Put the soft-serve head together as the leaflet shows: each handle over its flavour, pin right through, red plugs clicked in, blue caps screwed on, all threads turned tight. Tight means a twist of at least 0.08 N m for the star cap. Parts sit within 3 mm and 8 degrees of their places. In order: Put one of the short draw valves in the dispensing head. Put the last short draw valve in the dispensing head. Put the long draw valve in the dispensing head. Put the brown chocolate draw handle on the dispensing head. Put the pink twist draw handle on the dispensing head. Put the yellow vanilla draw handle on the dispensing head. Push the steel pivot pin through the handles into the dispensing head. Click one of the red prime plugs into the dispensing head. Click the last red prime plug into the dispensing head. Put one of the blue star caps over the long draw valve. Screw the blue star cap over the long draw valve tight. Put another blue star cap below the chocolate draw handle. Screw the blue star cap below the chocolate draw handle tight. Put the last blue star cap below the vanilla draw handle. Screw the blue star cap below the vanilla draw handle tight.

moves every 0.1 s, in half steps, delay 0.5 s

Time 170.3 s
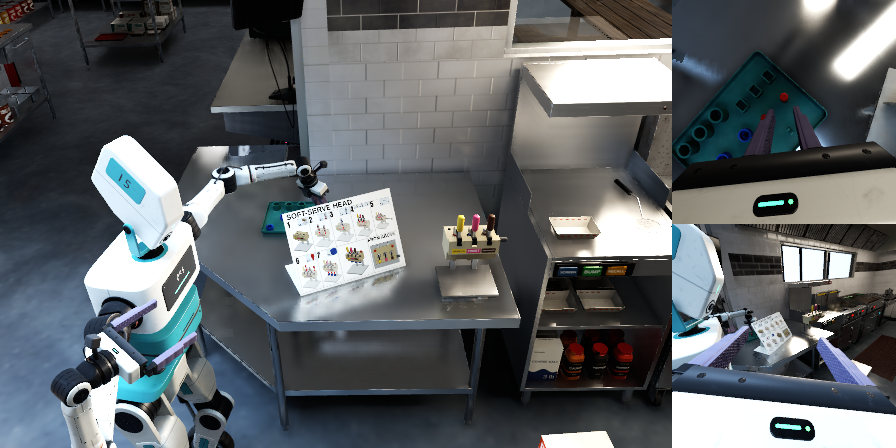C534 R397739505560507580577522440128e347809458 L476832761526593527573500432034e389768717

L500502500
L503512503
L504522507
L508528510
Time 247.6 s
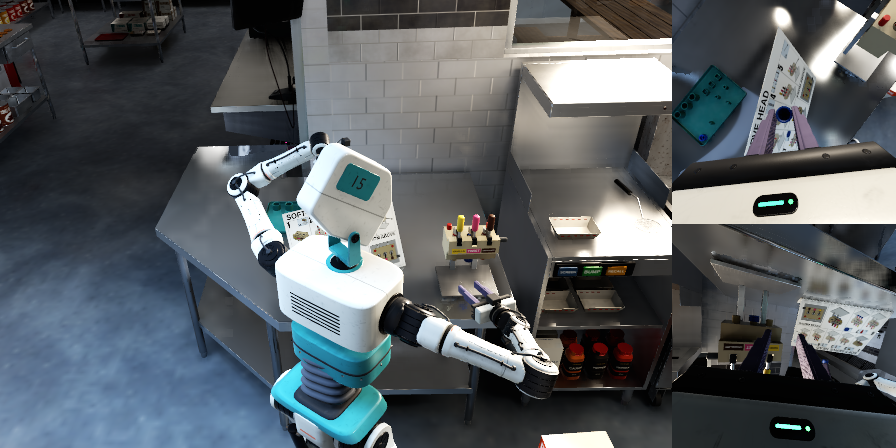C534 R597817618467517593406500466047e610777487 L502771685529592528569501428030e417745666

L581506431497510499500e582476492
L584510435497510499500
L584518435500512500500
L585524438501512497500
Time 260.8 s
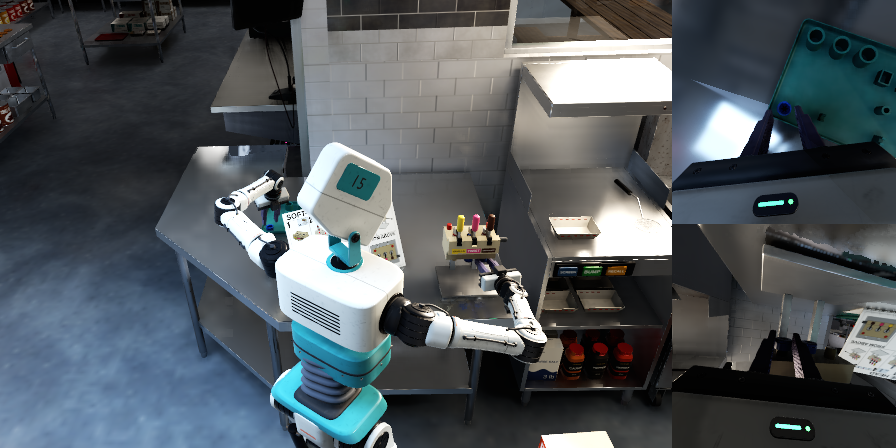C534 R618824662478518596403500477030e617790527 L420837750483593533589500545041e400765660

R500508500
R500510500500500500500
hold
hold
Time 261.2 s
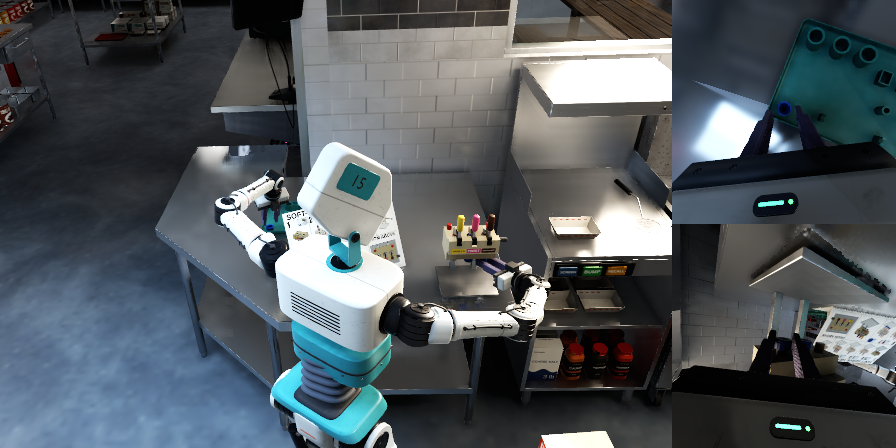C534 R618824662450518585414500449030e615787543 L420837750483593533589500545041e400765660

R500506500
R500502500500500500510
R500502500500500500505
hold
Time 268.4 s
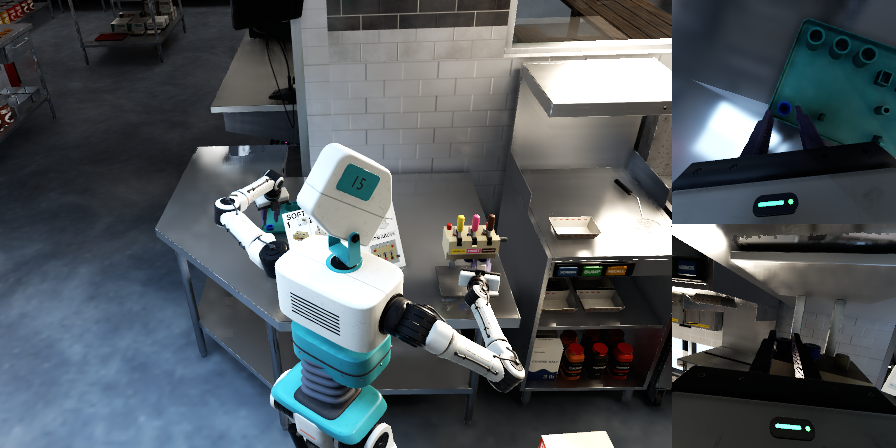C534 R619824663524517595403500525030e605815524 L420837750483593533589500545041e400765660

R498500501500454500500
R498502501500458500500
R498502501500468500500
R500502500500480500510
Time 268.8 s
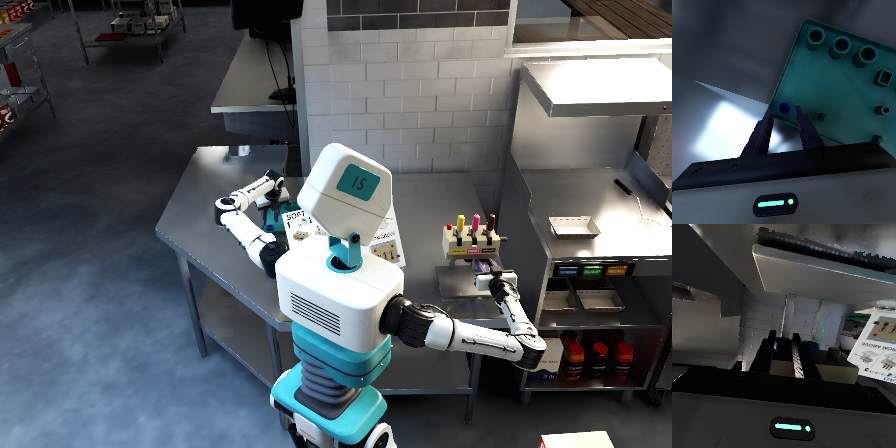C534 R618824663487517598401500487030e616793524 L420837750483593533589500545041e400765660

R500502500500492500506
hold
hold
R500502500498500501500
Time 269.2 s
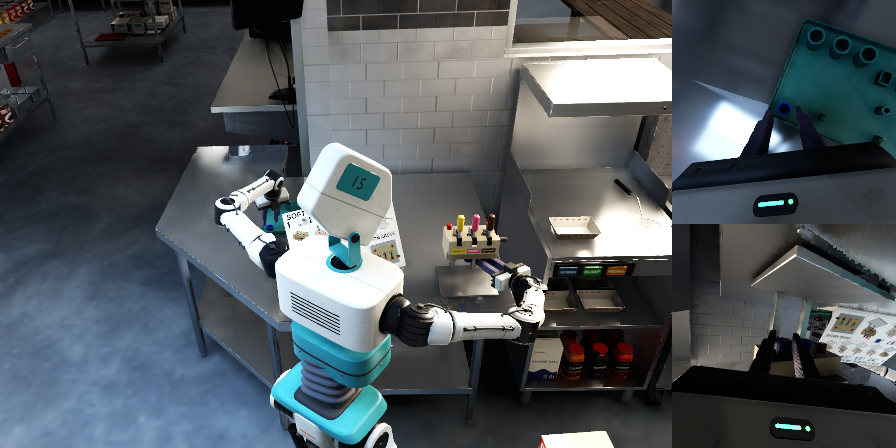C534 R618824662453517587412500452030e616787540 L420837750483593533589500545041e400765660

hold
R501498502500502500500
R503500501500512500500
R503500501500524500500
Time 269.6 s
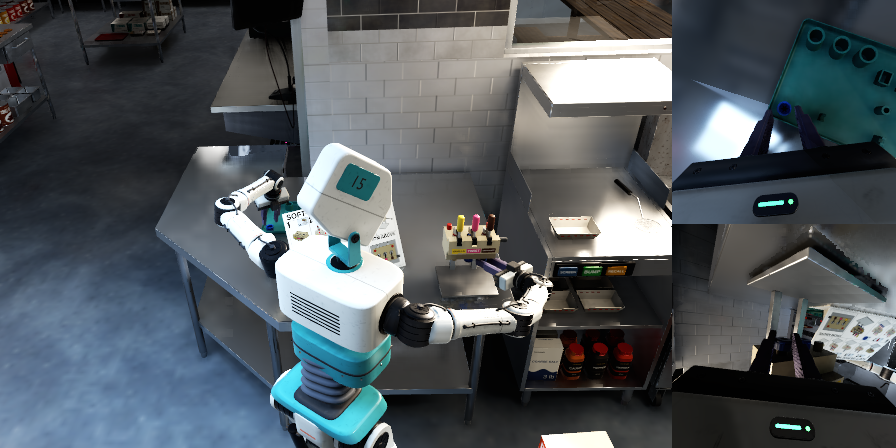C534 R618824662448517583415500447038e614787547 L420837750483593533589500545041e400765660

R503498501502538499500
R503498501502548499500
R504498501500550500500
R503500501500548500500
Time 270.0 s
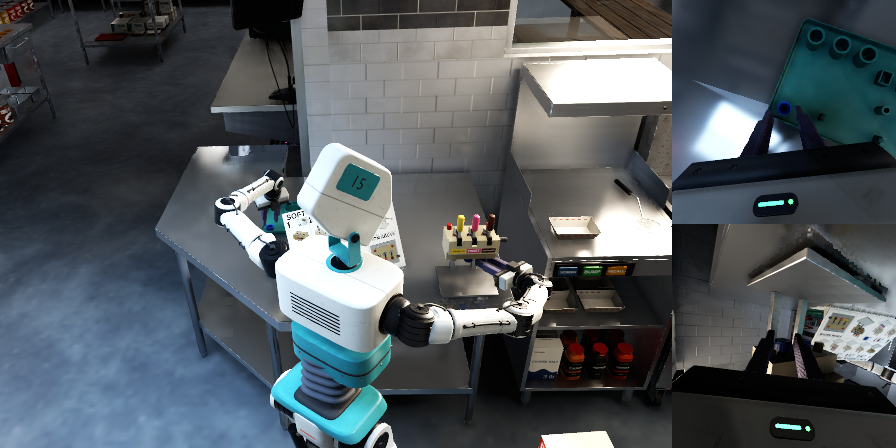C534 R618824663449518584414500448036e614787547 L420837750483593533589500545041e400765660

R500502500500548500500
R502504499497552499500e453606480
R506500500500556500500
R510498497502550499500
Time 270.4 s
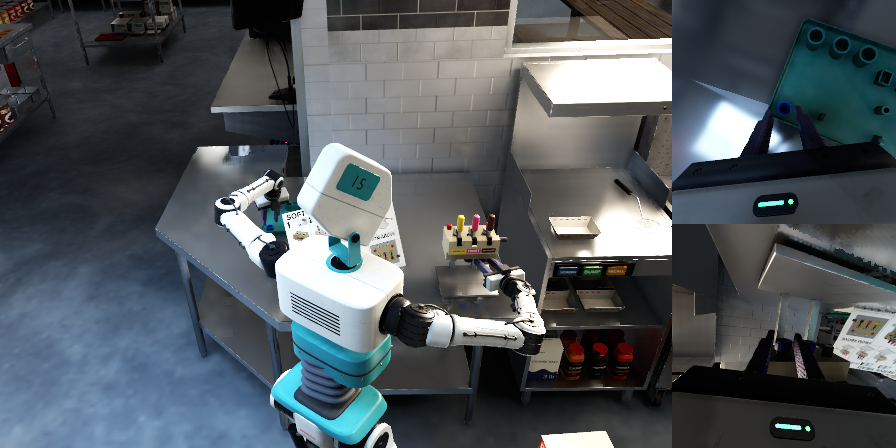C534 R618824663477517596403500477036e617788531 L420837750483593533589500545041e400765660

R509500495500538500489
R504498499503522501500
R501500502
hold
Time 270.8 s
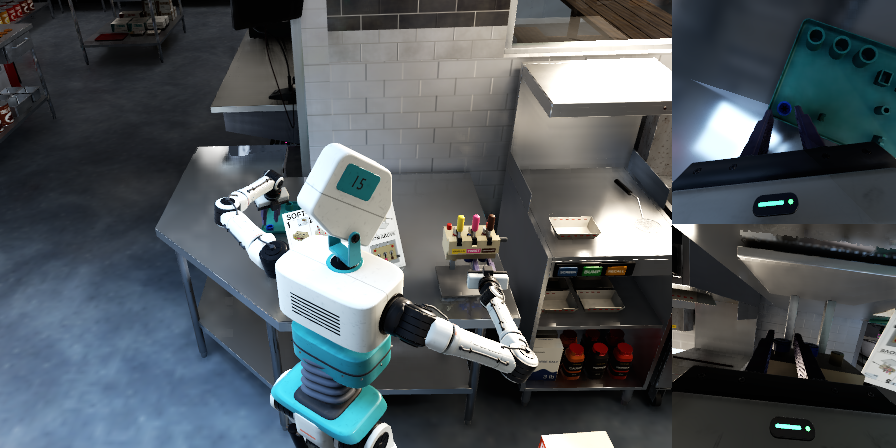C534 R618824663514518597401501514036e611804522 L420837750483593533589500545041e400765660

hold
hold
hold
hold
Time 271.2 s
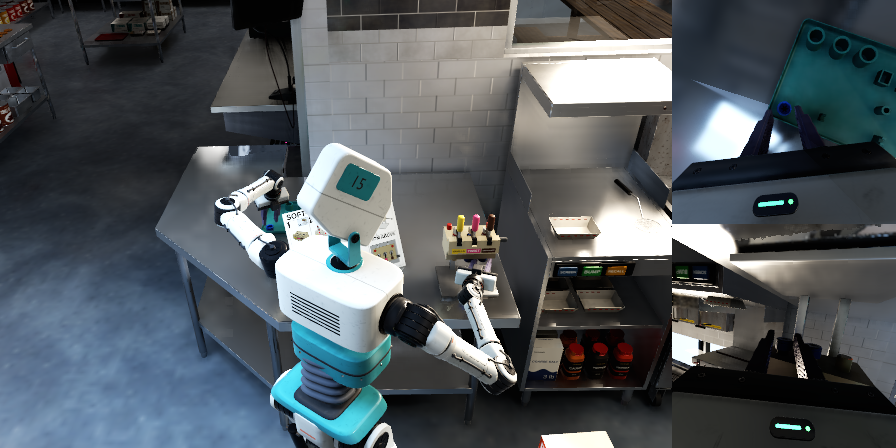C534 R619824662537517591407500537036e601820526 L420837750483593533589500545041e400765660

hold
hold
R502500499500500500492
hold
hold
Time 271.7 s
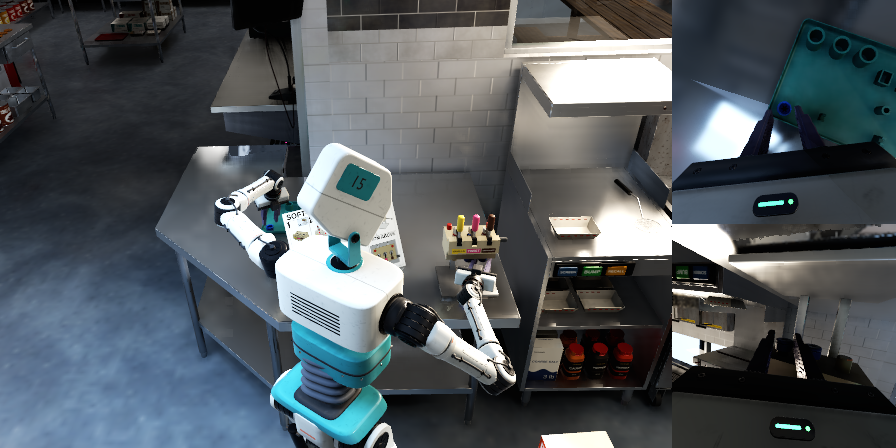C534 R619824663536517592407500537030e600820526 L420837750483593533589500545041e400765660

R502500499499490498500 L498516507
R501500502499476498500 L496532512
R499502503500464500500 L494536513
R497502503499458498500 L494532513500500500460
R497500503499456498500 L496520508
R497500503500458500500
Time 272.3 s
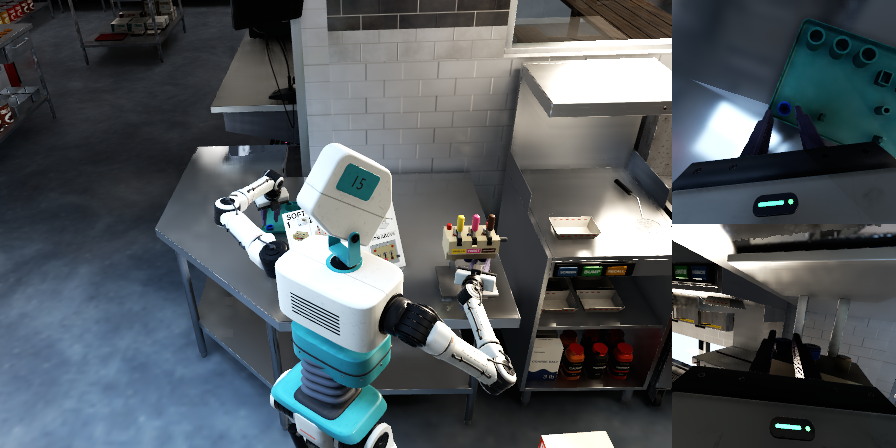C534 R619824663535517592407500536030e600820526 L420837750483593533589500545041e400765660

R499500503500456500500e530418534 L500504500
R499500503499454498500
R498500501499454498500
R499500498500454500500
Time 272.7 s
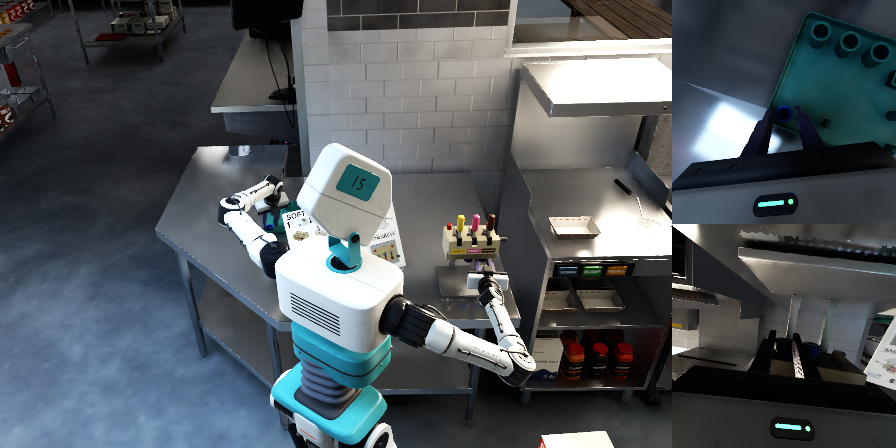C534 R619824663511517598401500511030e610806522 L419844752483593533589500545041e403767662

R499500498498460501500
R499502498497472499500
R499502498499484498500
hold
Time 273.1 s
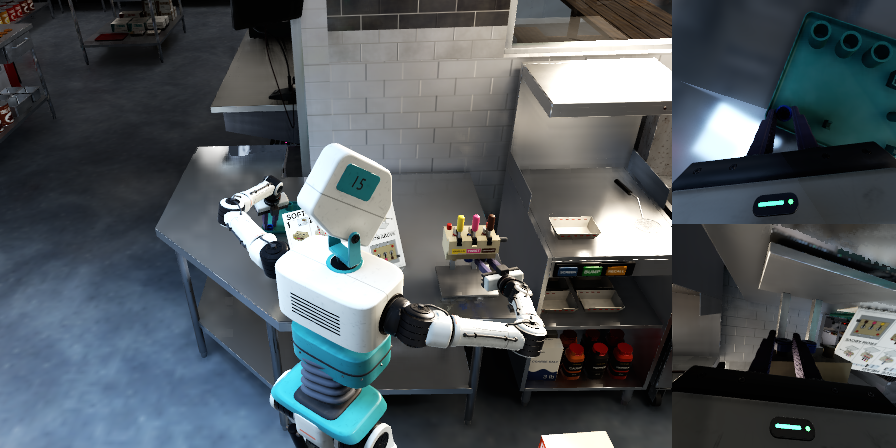C534 R618824663472517595404500472031e617788530 L419844753483593533589500545029e403767662

hold
R502502499500498500510 L500482500
R503502497500498500505 L500460500
R511500484 L502440499
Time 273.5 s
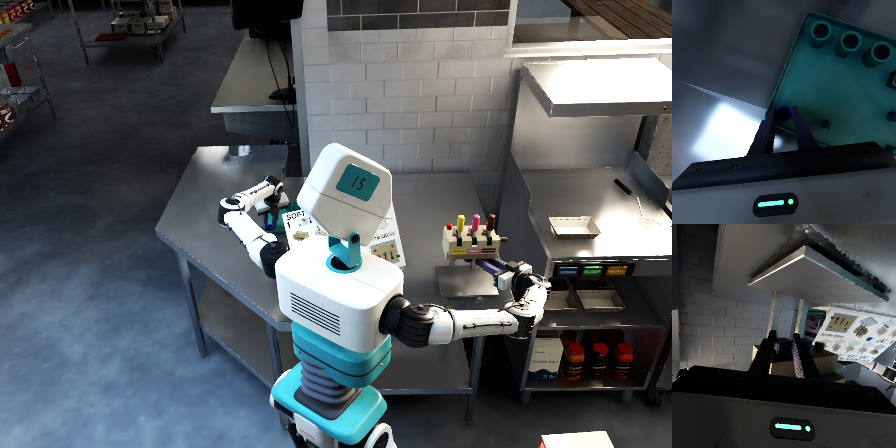C534 R618824662449518584414500448030e615786545 L419844753483593534589500545029e403767662

R519500467 L507432496
R525502454 L518432486500506500500
R528500444 L534436474500512500500e486484488
R514498439500502500500 L551438462500516500500
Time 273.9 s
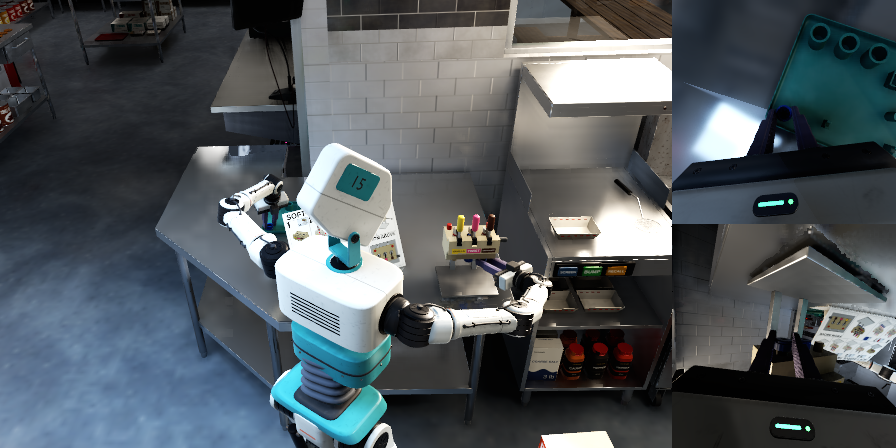C534 R618824662448517584415500447030e614787547 L419843753483593533590500545029e403767662

R490494438500504500506 L564438452500520500500
R462492443500506500500 L567440447498520501500
R437488449500508500509 L565442449497520499500
R424486449500510500500e497472400 L568442450497520499500
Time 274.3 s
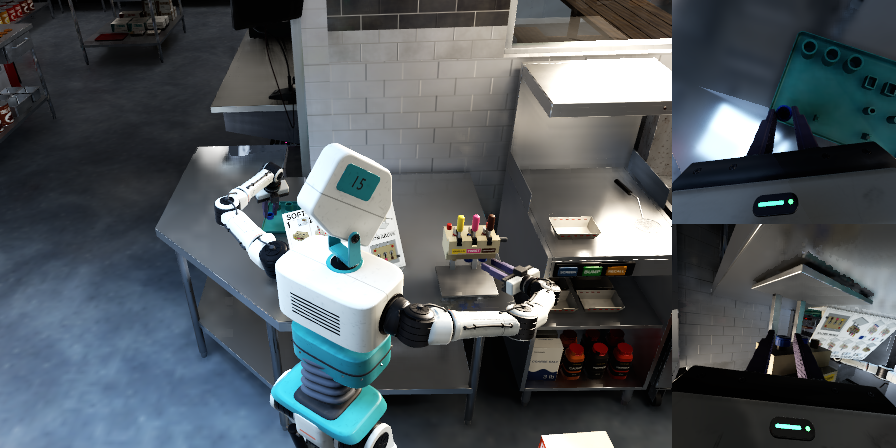C534 R623824655448518583415500447035e616786543 L422827751484593534591500542029e401764660

R419486446501510502503 L569438448498522501500
R417486445501510502500 L570436445500522500500
R417486445500510500500 L572436445500522500500e513474506
R418486449500508500500 L570438445498522501500
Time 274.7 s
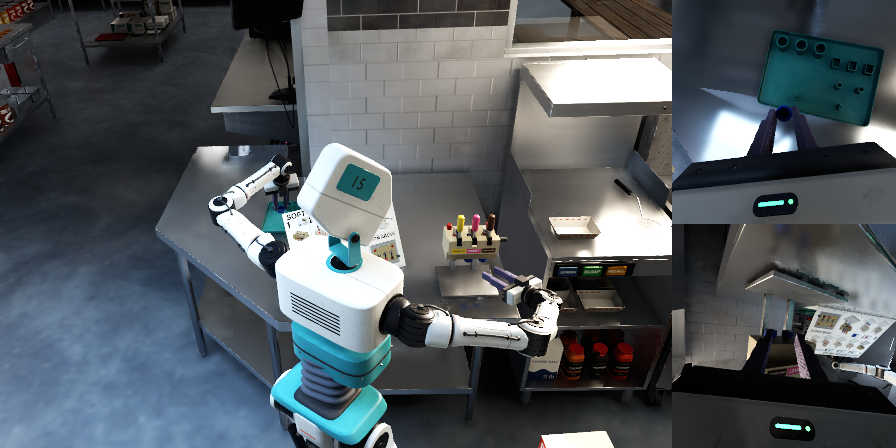C534 R619823641452518586413500451044e619783525 L436813740489592536596500528029e397762657

R423488452501508502500 L570438445497522499500
R441492460501506502500 L571438447497522499500
R458494474500502500500 L573436447500522500500
R477498487500500500500 L572438445500522500500e535460512
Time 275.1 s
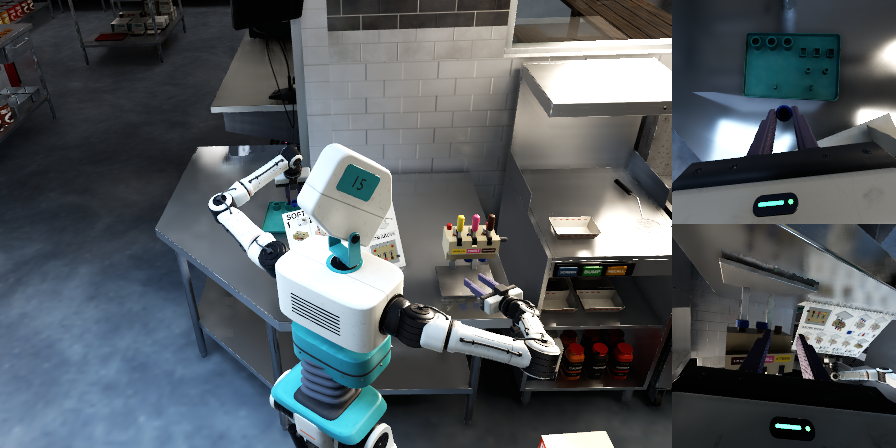C534 R604820631459518590409500458047e616779503 L449801730495592538599500513029e398760658

L572438445500522500500e536454507
L572442445498524501500
L576448442497524499500
L581458438499524498500
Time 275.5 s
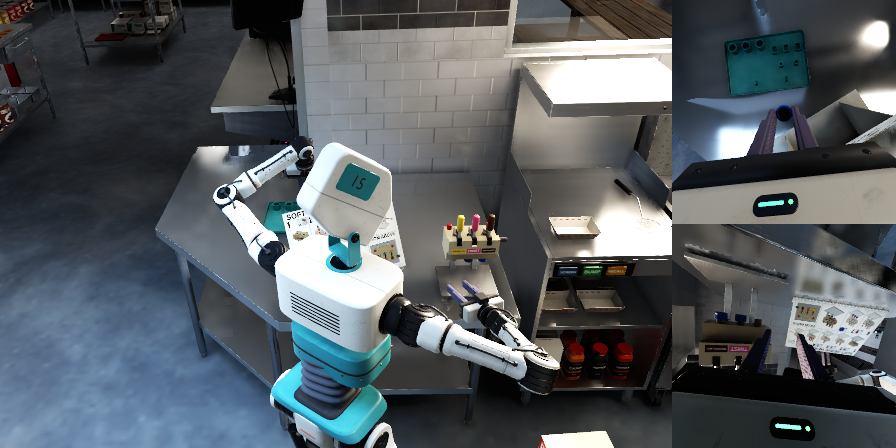C534 R587818619466518592406500466047e611776489 L467785717502593538600500494029e403754660

L582468435500526500500
L586480434500526500500
L588490433499526498500e551470502
L585504432499526498500e551474500
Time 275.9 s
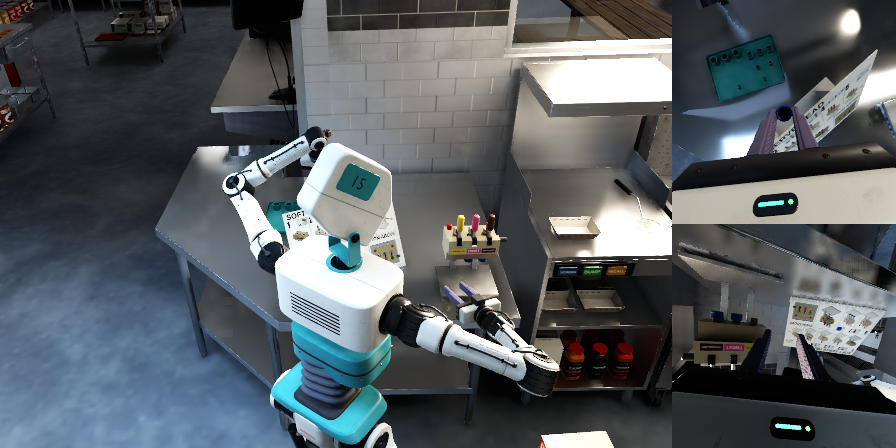C534 R585817618466518592406500466047e610775487 L482773706507593537598501479029e412744663

L585514432499526498500e554482503
L584526435499526498500e556490505
R500500500 L582536435498524501500e556494505
L581542438499524498500
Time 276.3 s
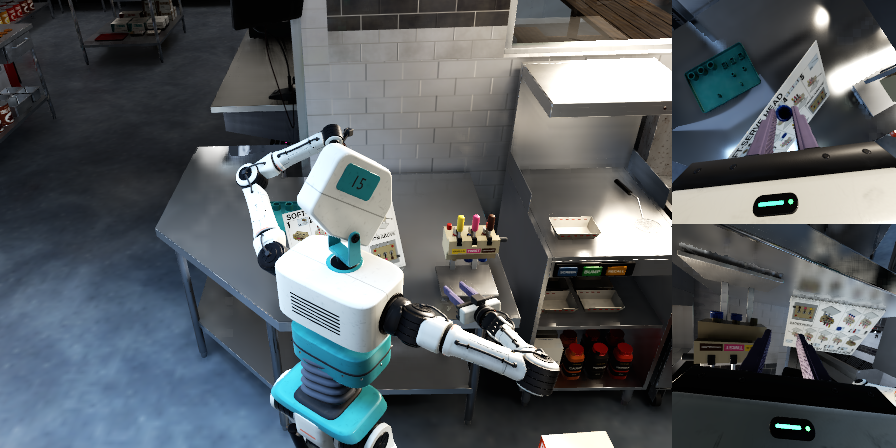C534 R585818618466518592406500465047e610775488 L503765690515593535591501458029e424737665

L579546438499522498500
L577550439499522498500
L577550439499522498500
L577550439500522500500e566506495
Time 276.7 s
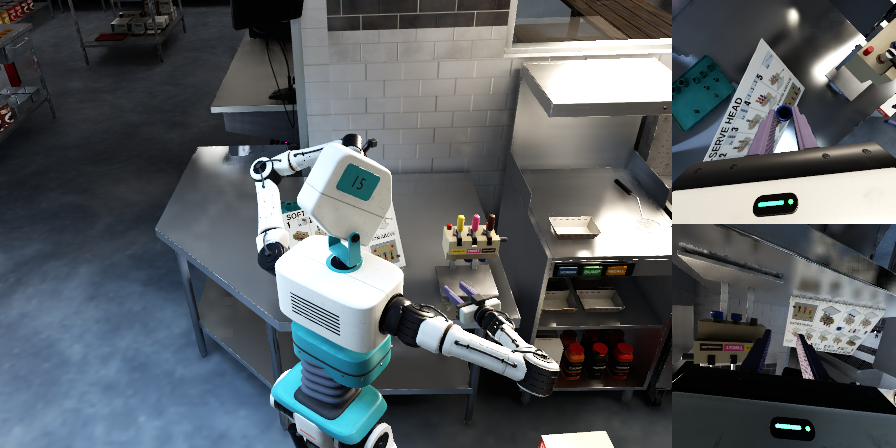C534 R585817618466518592406500465047e610775488 L519768677521593531582501443029e436732666

L576548437500524500500e568506490
L574548438499524498500e568514490
L575550440499522498500e570518488
L577550439499522498500e572520483
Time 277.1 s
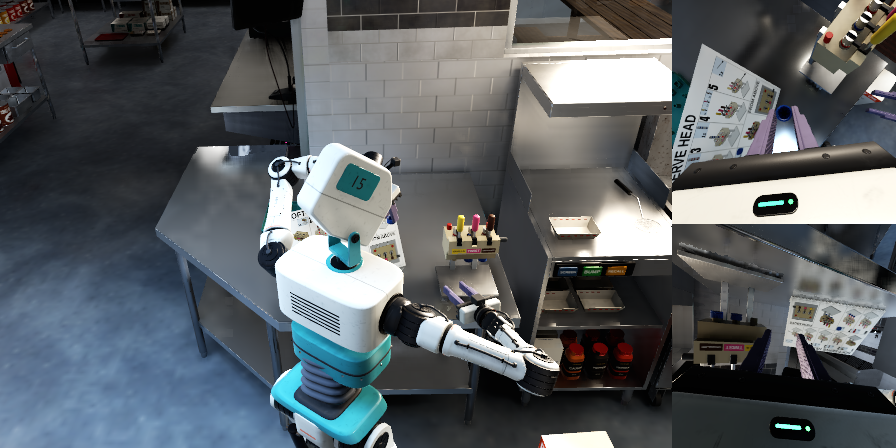C534 R585817618466518592406500465047e610775488 L539780662526593526570500429029e450733667

L577550439499522498500e573522478
L575548440499522498500e570524475
L572548443499522498500e568528471
L560548453501518497500e556526473
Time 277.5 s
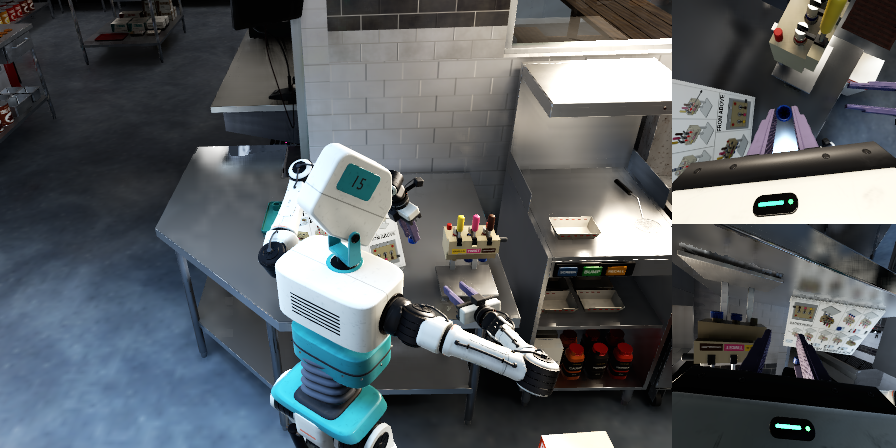C534 R585817618466518592406500465047e610775488 L557791648530593521556500417029e466735665

L543548465501512497500
L523546482499508498500
L509542495
L503526501500500500500
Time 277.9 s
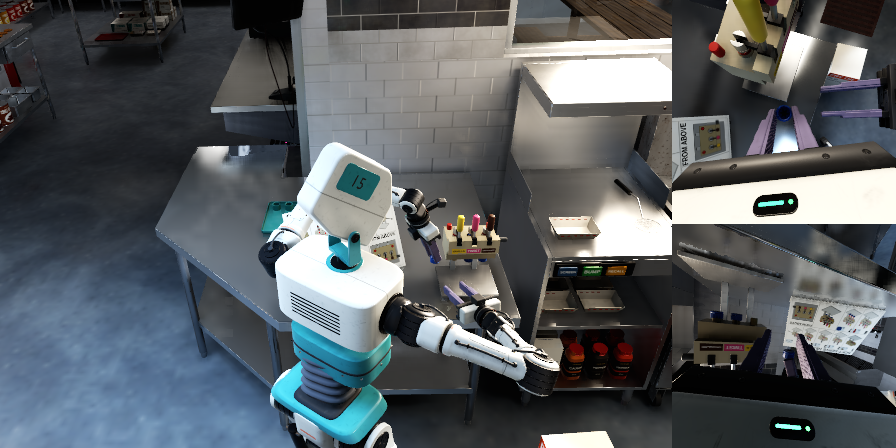C534 R585817618466518592406500465047e610775488 L574802635534593515542500409029e483740660

hold
hold
hold
hold
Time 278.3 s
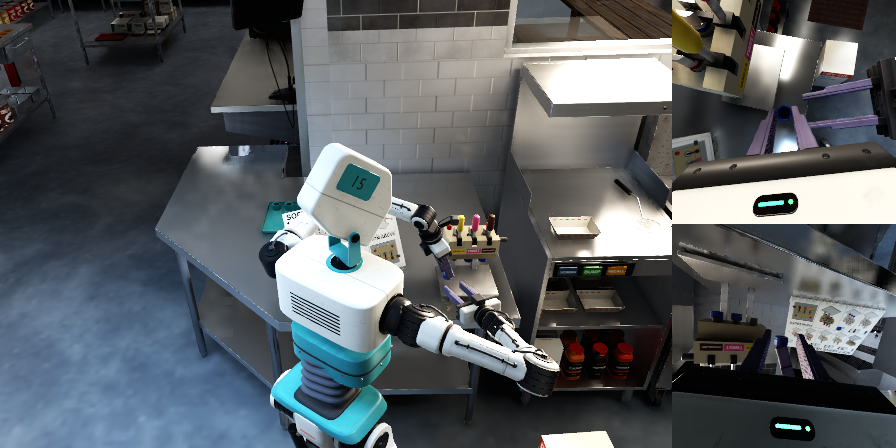C534 R585817618466518592406500465047e610775488 L582813628535593513534500406029e492746656

hold
R496502514 L500500500
R493504530
R490506539
R490506541
R491506537
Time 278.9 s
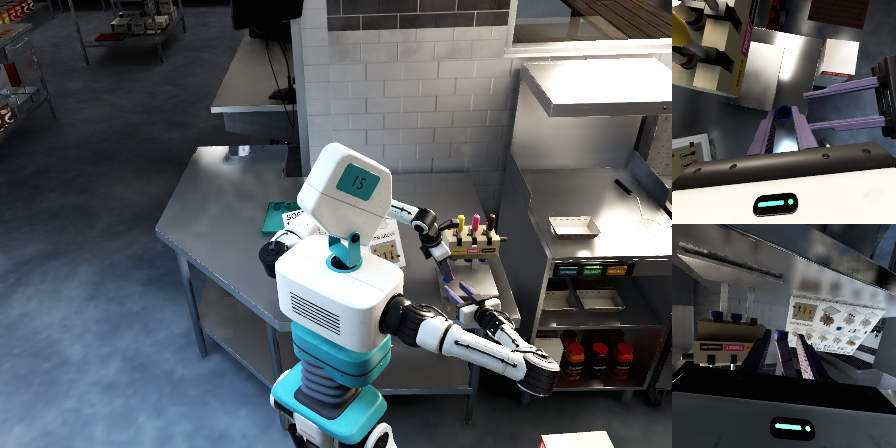C534 R585817618466518592406500465047e610775488 L582815628535593513534500406029e493748656

R493504530
R495502518
hold
hold
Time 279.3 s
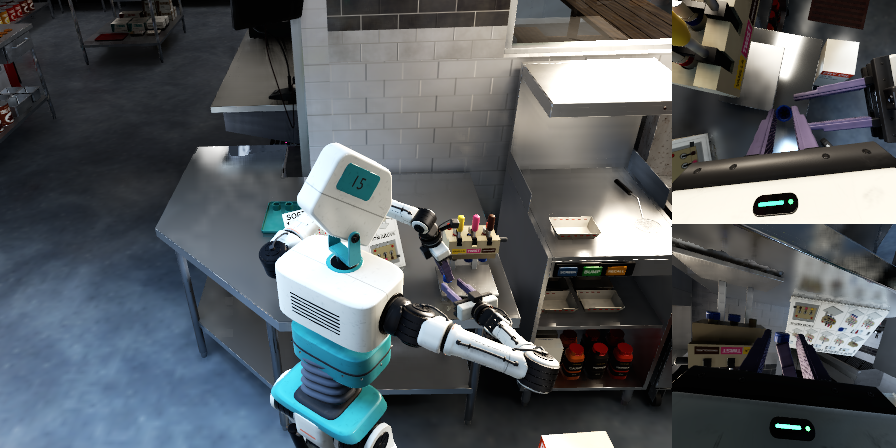C534 R584818623466518592406500465047e612778492 L582815628535593513534500406029e493748656

R499500498502502499460
R500500500502500499460
R500500500500500500460
R500500500500500500460
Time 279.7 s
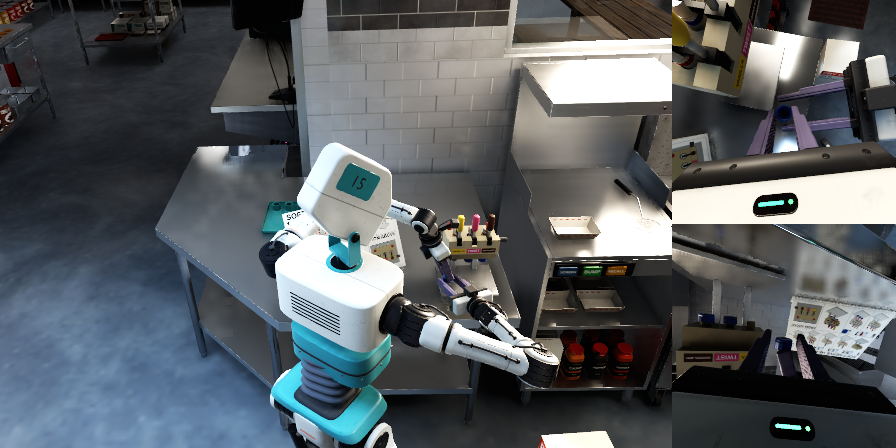C534 R582819630466518592406500465047e614781498 L582815628535593513534500406029e493748656

hold
hold
hold
hold
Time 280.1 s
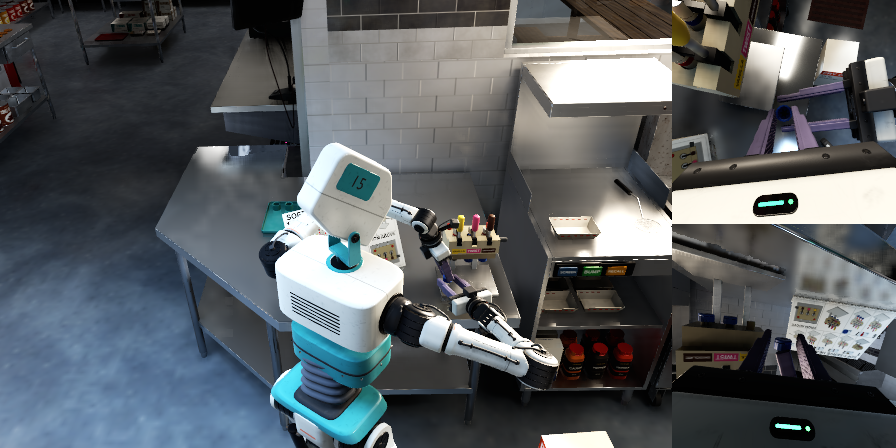C534 R582819630466517593406500466041e614782498 L582815628535593513534500406029e493748656

hold
hold
L500500500500500500511
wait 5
L496492499
L491476497
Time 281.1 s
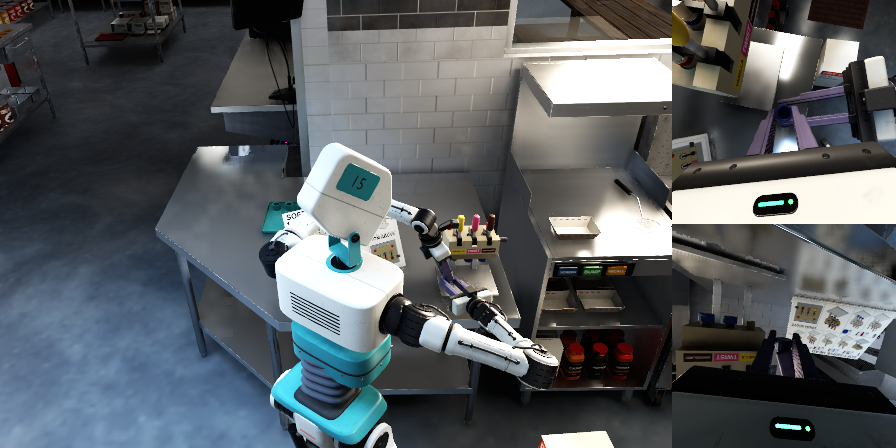C534 R582819630466517593406500466030e614782498 L582815628535593513534500406029e493748656

R505504509500502500500 L486460496
R514510523498508501500 L481450494
R523518539498514501500 L483442493
R533526555499518498500 L488436496e487466494
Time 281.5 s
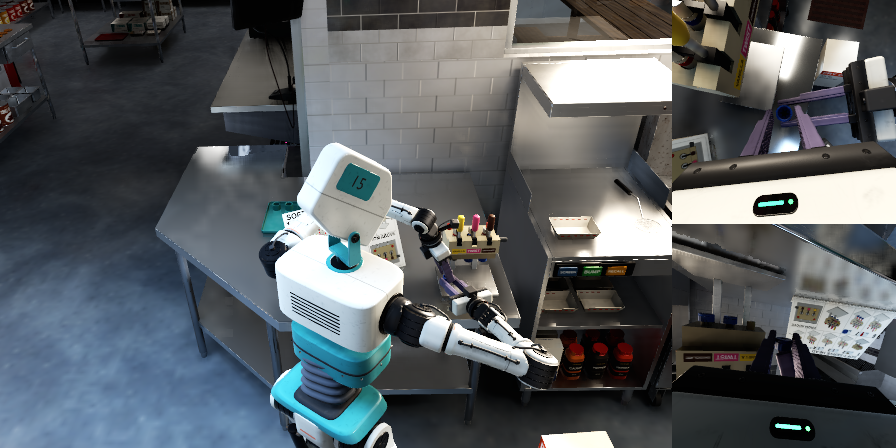C534 R582819630466517593406500466030e614782498 L582815628535593513534500406040e493748656

R537528562499520498500 L497442499e492468490
R536526560497520499500 L504456501
R529520556498518501500 L505474503
R519512551500514500500
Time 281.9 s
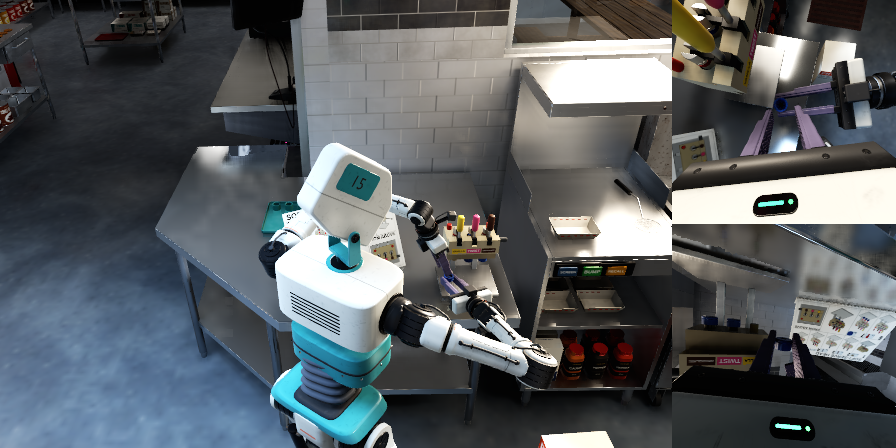C534 R583820633468517593405500468030e614784500 L579807627535593513534500406040e490744657

R514504548499512498500 L500498500
R511500547499510498500 L500500500
R508500544500508500500
R506500538500506500500
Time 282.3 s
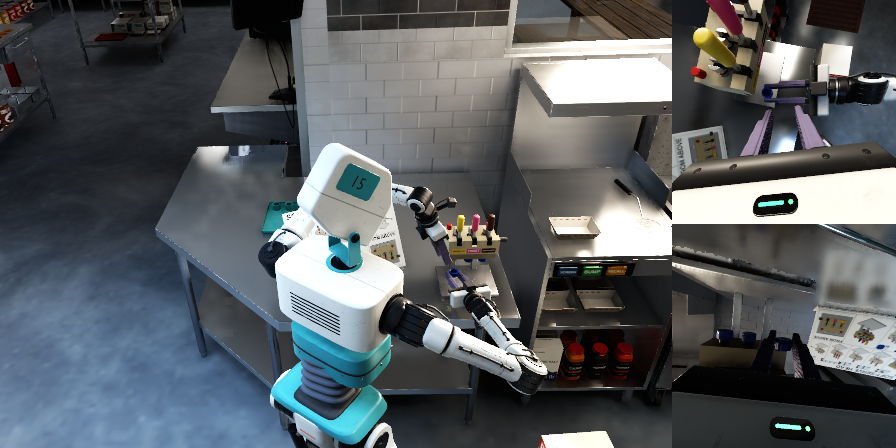C534 R591827647483519597402500482030e612798508 L578794627535593513534500406040e489738655

R504500526500504500500
R502500512
hold
hold
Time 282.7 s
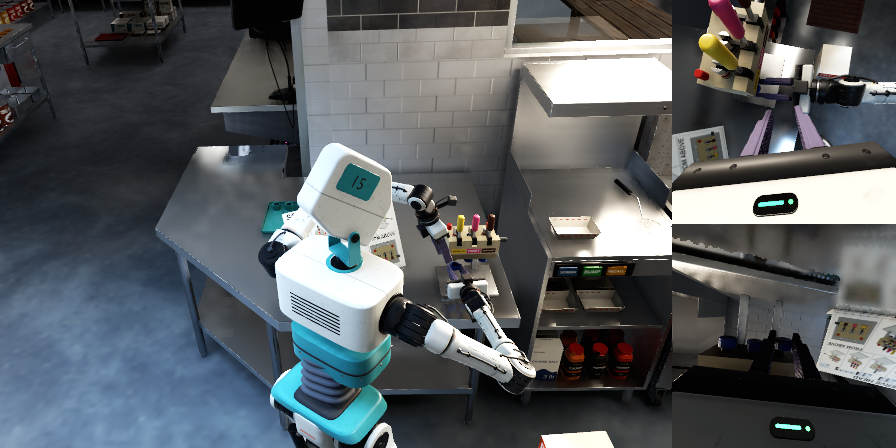C534 R593828657490519598401501490030e609808517 L578793627535593513534500406040e489737655

hold
hold
Re506492500
Re511484503
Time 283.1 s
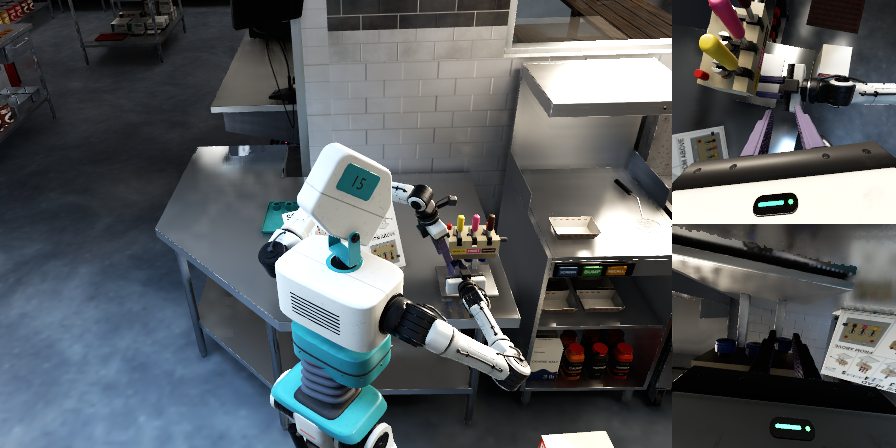C534 R594828663493519598400501493030e607811522 L579793627535593513534500406040e489737655

Re512480504
Re509482503
R500500500500502500500e509484503
R498498501500508500500e501500502
R498496501500514500500e485524501
R501494502500526500500
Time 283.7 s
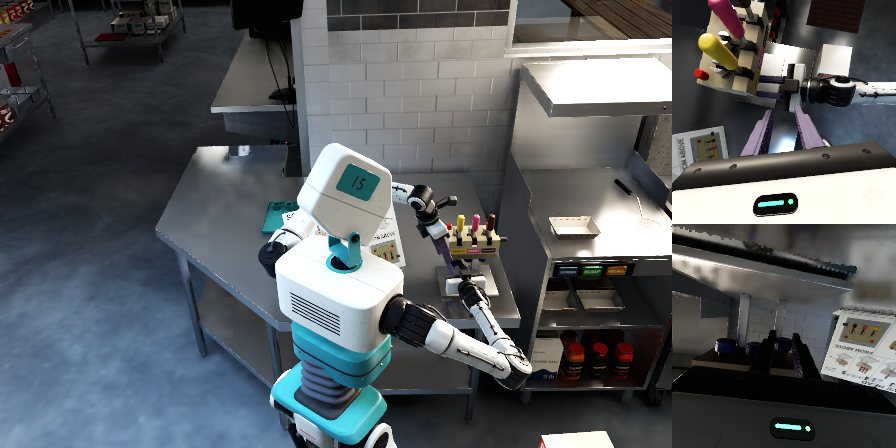C534 R594828663493519598400501493030e608809522 L579793627535593513534500406040e489737655

R503494501500540500500
R504494501502552499500e431586533
R506494498502560499500
R506492498500562500500
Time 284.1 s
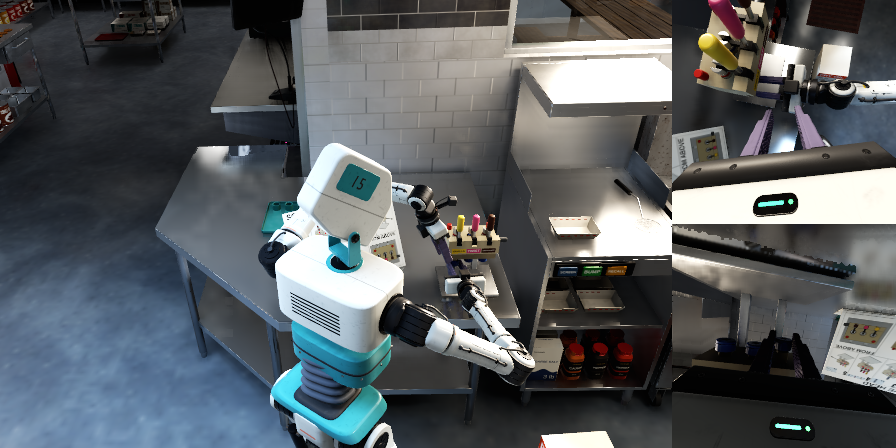C534 R594828663495519598400501495030e610807523 L579794627535593513534500406040e489737655

R505494496500562500500
R503496497500558500500
R503496497500550500500e423518580
R501494497500534500500
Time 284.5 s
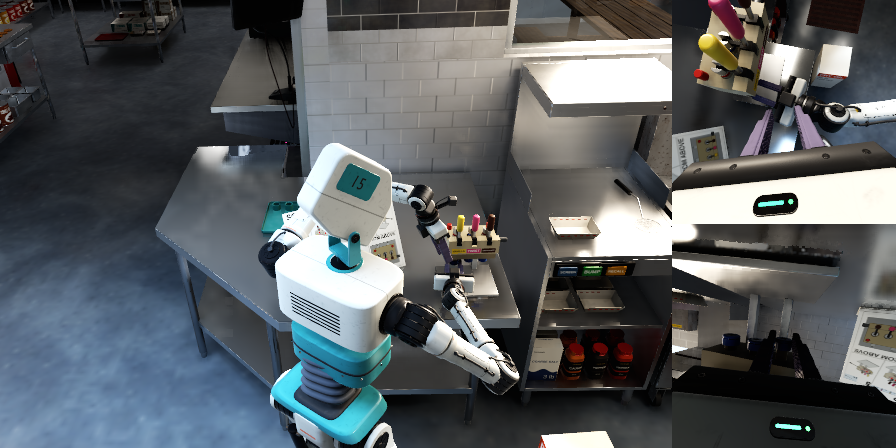C534 R594827663522519596403501522030e600821527 L579793627535593513534500406040e489737655

R501494497500522500500
hold
R499496498
R499496498500492500500
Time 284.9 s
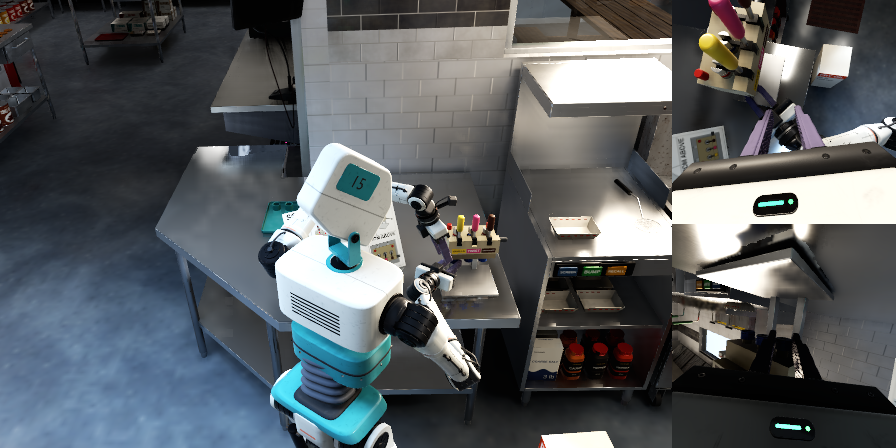C534 R595825663562518576423501563030e578835544 L578793627535593513534500406040e489737655

R500496500500478500500
R500496500500462500500
R498496501499452498500
R498498501501448497500e590462420
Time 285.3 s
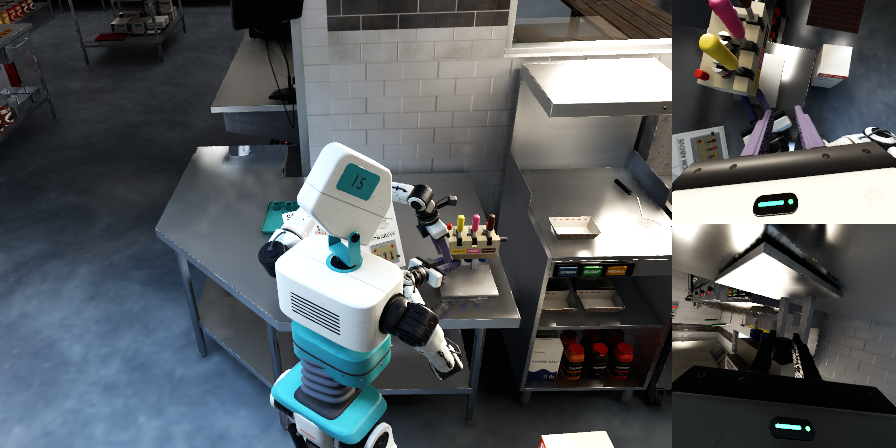C534 R595824662575519563436500576030e570835553 L579794627535593513534500406040e489737655

R498498501502448499500
R496498501500446500500
R496498501499446498500
R494498502502446499500
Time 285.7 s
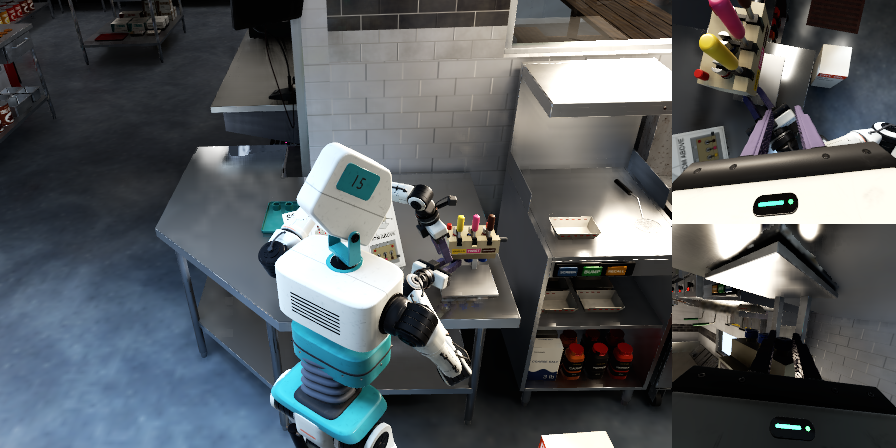C534 R595824663563519575423500564030e577834545 L578793627535593513534500406040e489737655

R492498501502448499500e572392483
R492498501502450499500
R494498500500452500500
R497498499500462500500
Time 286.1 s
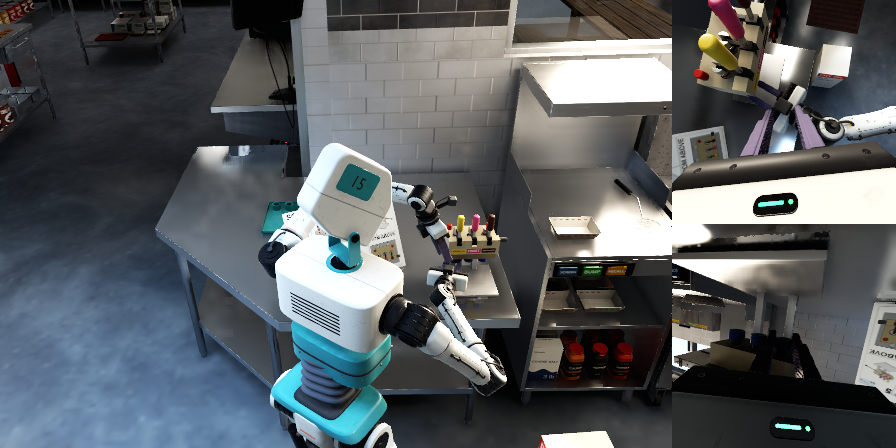C534 R594824663532519593405500532030e598823528 L579793627535593513534500406040e489737655

R497498499500472500500
R500502500499484498500
R500508500
R500510500
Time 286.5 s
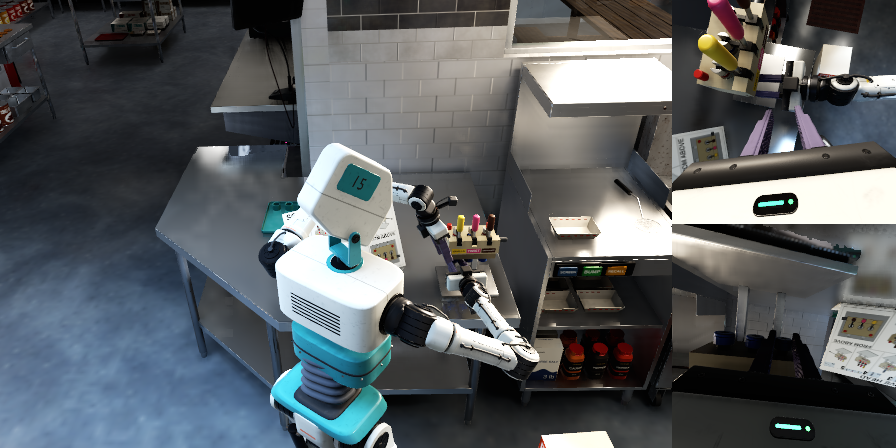C534 R593824663491519598400500490030e614799524 L579793627535593513534500406040e489737655

hold
hold
R499506498
R500502500499500498510
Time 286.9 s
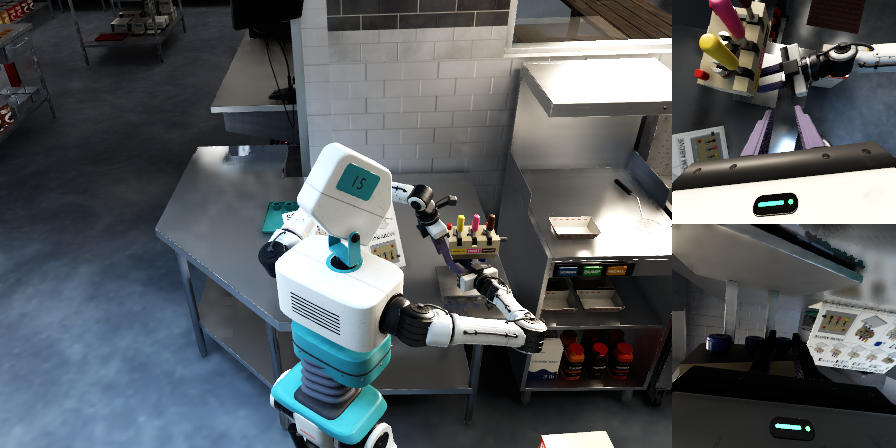C534 R593824663463519591407500462030e618786531 L579793627535593513534500406040e489737655

R500502500500500500506
hold
hold
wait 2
R500498500500502500500
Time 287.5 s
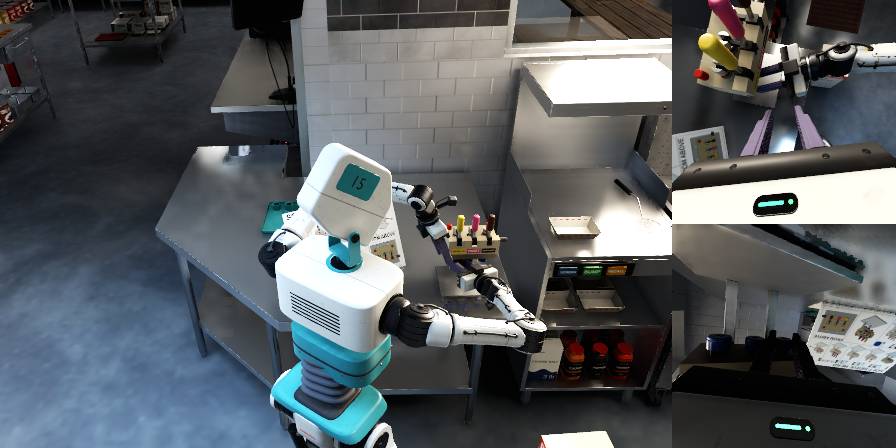C534 R593824663463519591407500463030e618786531 L579794627535593513534500406040e489737655

R500498500500512500500
R503500501500524500500
R501502502500536500500
R503502501499544498500e460602467
R504502499499554498500e439622482
